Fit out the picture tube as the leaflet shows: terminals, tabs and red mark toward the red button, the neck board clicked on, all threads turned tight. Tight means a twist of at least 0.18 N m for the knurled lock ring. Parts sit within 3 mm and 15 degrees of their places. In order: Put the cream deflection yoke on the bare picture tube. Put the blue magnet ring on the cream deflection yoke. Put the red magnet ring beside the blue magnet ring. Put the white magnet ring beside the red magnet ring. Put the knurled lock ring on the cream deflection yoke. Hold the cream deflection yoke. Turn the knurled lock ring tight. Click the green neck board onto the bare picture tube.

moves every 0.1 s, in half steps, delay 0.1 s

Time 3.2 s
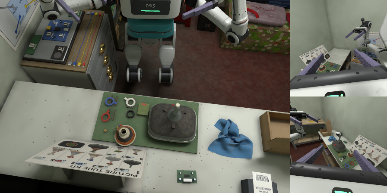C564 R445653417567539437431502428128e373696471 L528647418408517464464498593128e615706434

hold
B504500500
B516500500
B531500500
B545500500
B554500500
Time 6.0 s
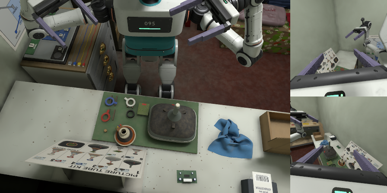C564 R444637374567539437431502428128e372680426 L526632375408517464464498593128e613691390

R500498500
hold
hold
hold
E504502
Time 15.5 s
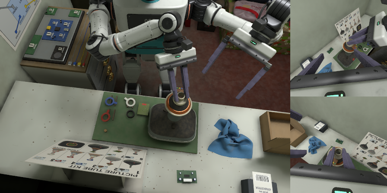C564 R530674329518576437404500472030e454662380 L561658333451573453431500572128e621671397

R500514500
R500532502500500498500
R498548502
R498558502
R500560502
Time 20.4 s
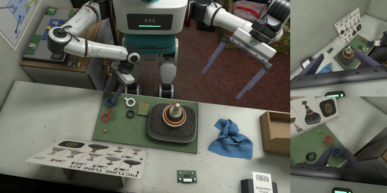C564 R451742366451579463440500580060e415659385 L561658333451573453431500572128e621671397

R502498498
hold
R500500500
hold
R498502500
R496512496
R492524494
R488534492
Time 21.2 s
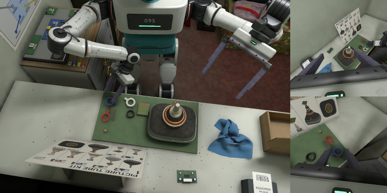C564 R450743365451579463439500580060e415660385 L561658333451573453431500572128e621671397

R488540490
R490534490
R492524494
R496514498
R498508498
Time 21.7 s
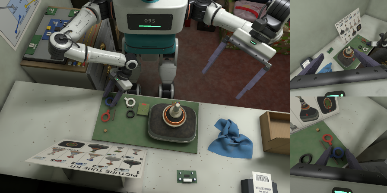C564 R447752363451579463440500580060e413665385 L561658333451573453431500572128e621671397

hold
R500500500
R500500500500500500460
R500500500500500500460
R500500500500500500460
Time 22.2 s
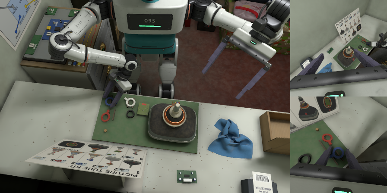C564 R447753363451579463440500580056e413665385 L561658333451573453431500572128e621671397

R500500500500500500460
R500500500500500500490
R500500500500500500490
R500500500500500500490
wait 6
R500484500500498500500
R502464500500494500500
R512436494500484500500e489454516
R526416487502474500500e489440522
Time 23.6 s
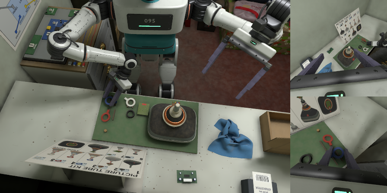C564 R447749363452579462438500578049e412663386 L561658333451573453431500572128e621671397

R547410476502462500500e495444522
R567416468500452500500e501450520
R579420463498446500500
R581420465500444500500
R581420465500444500500
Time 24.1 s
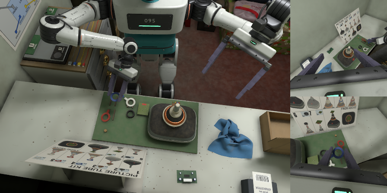C564 R462726356470579447413500550049e411649391 L561658333451573453431500572128e621671397

R583420465500444500500
R583422467500444500500e491478516
R583422467498442498500e490484514
R583422467498442498500e494492508
R585426467500444498500e506498500
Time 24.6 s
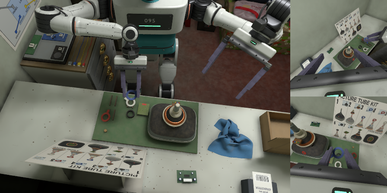C564 R484705347500579439400500499049e409642395 L561658333451573453431500572128e621671397

R591432467500444500500
R595440467498446500500
R601456465498448498500
R605474462500452498500
R603494462498460500500
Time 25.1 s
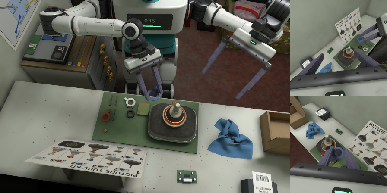C564 R509687338530579447413500450049e416643391 L561658333451573453431500572128e621671397

R595508465498468500500
R571510474498476498500
R543508482498486498500
R520504491498494500500
R506502500500498500500
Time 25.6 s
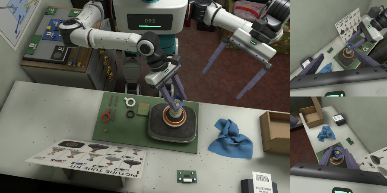C564 R531687329544579457430500428049e432649384 L561658333451573453431500572128e621671397

hold
hold
hold
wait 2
R498502500
hold
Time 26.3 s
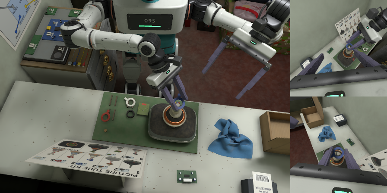C564 R531688329544579458431500428049e433649384 L561658333451573453431500572128e621671397

hold
hold
R500518500
R500536502
R500556502e492516494
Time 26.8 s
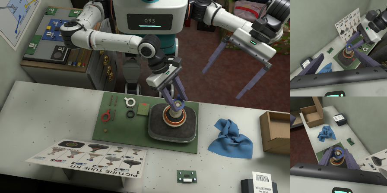C564 R531690329544579458431500428049e432650384 L561658333451573453431500572128e621671397

R500564500
R500558500
R500546500
R498534500
R500528502
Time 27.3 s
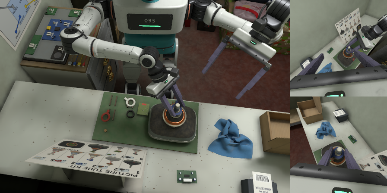C564 R531705329544579458431500428049e430655382 L560658333451573453431500572128e621671397

R500518500
R500508500500500500511
R500502500
hold
hold
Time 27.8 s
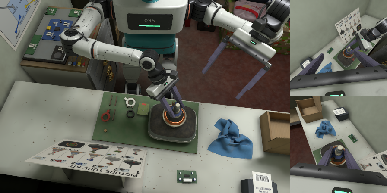C564 R531708329544579458431500428055e430657381 L561658333451573453431500572128e621671397

hold
R500500500
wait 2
R498486502
R494468506
R490442510
R484426515 L498502500500500500460
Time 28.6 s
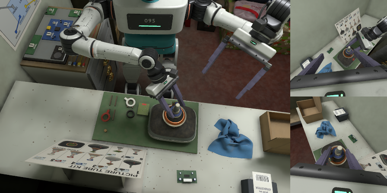C564 R531705330544579458431500428060e429656382 L561658333451573453431500572128e621671397

R477420525498500500500 L486510500500500500460
R467426537498500498500 L468520503502502498460
R458438547 L442538506502506496500
R450450554500500498500 L420552507502508496460
R446458560498500498500e441476536 L408560507504510496472
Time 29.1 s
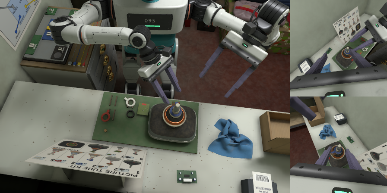C564 R523685338545578456431500428060e422647387 L554662334451574454432501573088e619673395

R444464562 L404562507504510494500
R444466564500500498500 L404564509504510494500
R444468564500500498500 L404564507502510496500
R444466564 L404564507502510496500
R444466564500500500500 L404564509502510494500
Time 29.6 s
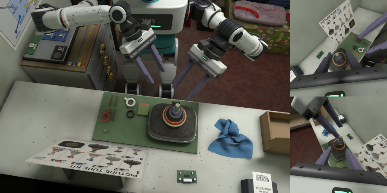C564 R508675355547576455430500428060e405643398 L528679336451578461439502579060e610678387

R444466564500500498500 L402564509502510494500
R444468564500500498500 L402564507502510496500
R444468564 L404564507504510496500
R444466562500500500500e456500554 L406564509502510494500
R446466562498500498500 L404564509502510494500
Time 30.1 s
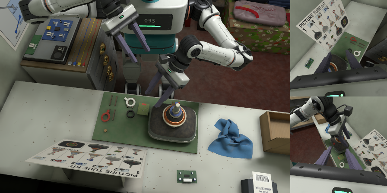C564 R493666373548574453430500428060e391643410 L501697338452582467447503585060e594683378

R448468560 L404562507502508496500
R460476545 L404564507502508496500
R475484529 L404564507500510494500
R488492512 L404564507500510494500
R496498504 L406564507500510494500
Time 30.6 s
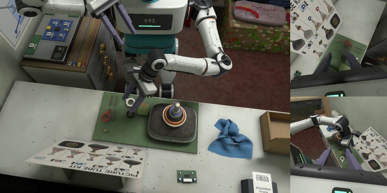C564 R481658386549573452430500428060e382645422 L475715341455585473455504589060e573687373

L406564505500510496500
L408566505500510496500
L414570505500508496500
L426568503500508496500
L456556500500506496500
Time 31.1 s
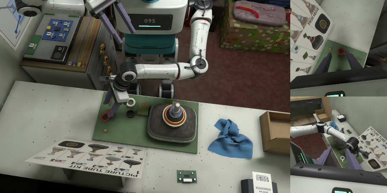C564 R481658387549574453430500428060e382645422 L450733343458588478463506593060e550691375

L484542497
R502500500 L498522494
hold
hold
L500500500
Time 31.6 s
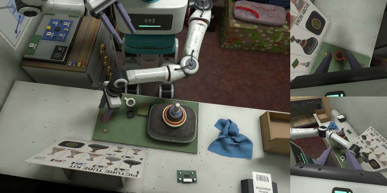C564 R481658387549573453430500428060e382645422 L444743343459589479466507594060e543694377

L500502500
L498512500
L498524498
L496536496498500500500
L494540496
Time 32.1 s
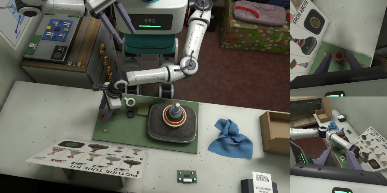C564 R481658387549573453430500428060e382645422 L443746342458588479466507594060e543696377

L494536496498500500500
L498526496
L498516498
hold
L500502500
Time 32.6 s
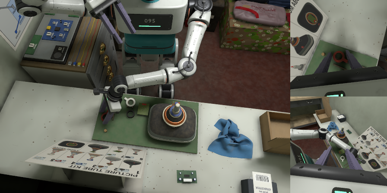C564 R481658387549573453430500428060e382645422 L442754342458588478466508594060e542699378

L500500500500500500460
L500500500500500500460
L500500500500500500460
L500500500500500500460
L500500500500500500490
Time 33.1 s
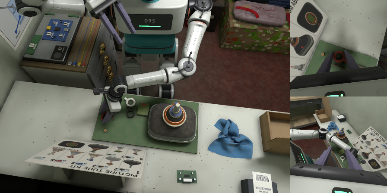C564 R481658387549573453430500428060e382645422 L442754342458588478466508594049e542699378

L500500500500500500490
L500500500500500500490
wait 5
L500484500
L502462500
L514434498500498502500
L526414497500496504500
L550410494500496506500e547474482
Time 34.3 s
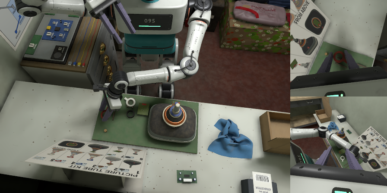C564 R481658387549573453430500428060e382645422 L444743341458588477465508593049e544696377

L570416492500496506500
L580420487502494506500
L582420487502494506500
L582420489500494506500
L582422489500494506500
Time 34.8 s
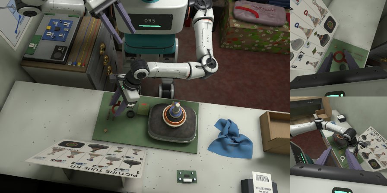C564 R481658387549573453430500428060e382645422 L463720339453585474460505591049e561689373

L582422489500494506500
L582420489500494506500
L584422489500494506500
L586426487500494506500
L590432487500494506500
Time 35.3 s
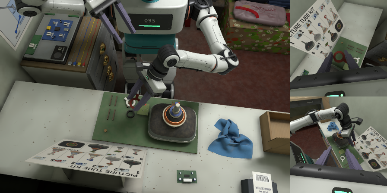C564 R481658387549573453430500428060e382645422 L486699336450581471454503589049e580682374

L594440487500494506500
L600454487500496506500
L606470486500496506500
L606490486500496504500
L600506487500496504500
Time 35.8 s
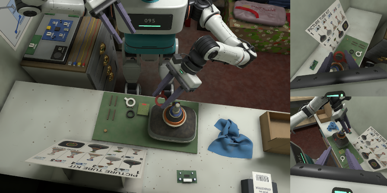C564 R481658387549573453430500428060e382645422 L513686332446578468450501586049e599680380

L576510489
L548508494
L520504497
L506502498
hold
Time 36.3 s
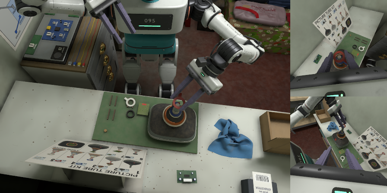C564 R481658387549573453430500428060e382645422 L528688330445577467449500586049e610683387

hold
L498514500494496500500
L496530500490494500500
L496548500488496500500
L498560500490496500500
L498560500
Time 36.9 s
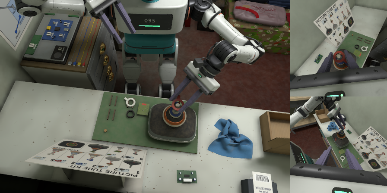C564 R481658387549573453430500428060e382645422 L527694330447575461446505584049e613687390

L498550500
L500538500
L500528500
L500518502
L500508500500500500511
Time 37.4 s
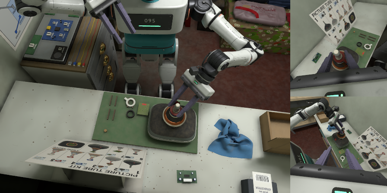C564 R481658387549573453430500428060e382645422 L527706330447574459445507583049e617694394

hold
hold
hold
hold
hold
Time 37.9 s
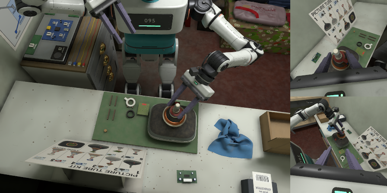C564 R481658387549573453430500428060e382645422 L527707329447574459445507583060e617694395

L500500502
hold
hold
hold
L504484502
L506462506
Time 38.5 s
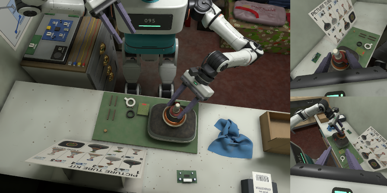C564 R481658387549573453430500428060e382645422 L527707330447574459445507583060e617694395

L510430514500498500500
L511412528502496500500
L498426558502492498500
L479456587504490498517
L457498594504490498500
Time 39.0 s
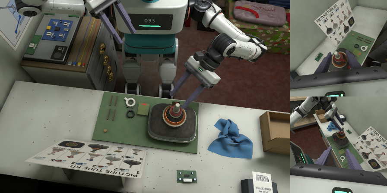C564 R481658387549573453430500428060e382645422 L528690337449574457442506581060e617686393

L441534584504490500500
L428560564506488500500
L422572549506488500500
L419578537506490500500
L419580529504490500500
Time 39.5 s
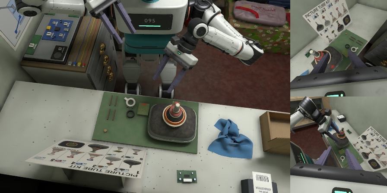C564 R481658387549574453430500428060e382645422 L512700357454577455433504574077e608685386

L419582523504490500500
L419582523504490500500
L421584521504490500500
L421584519504490500500
L427584517504490502500
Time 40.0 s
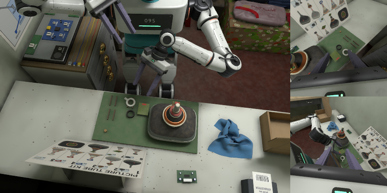C564 R481658387548574453430500428060e382645422 L490722364460579454426502568077e586694377

L434582512502492502500
L458566501502496500500
L482546495502498500500
L496524492
hold
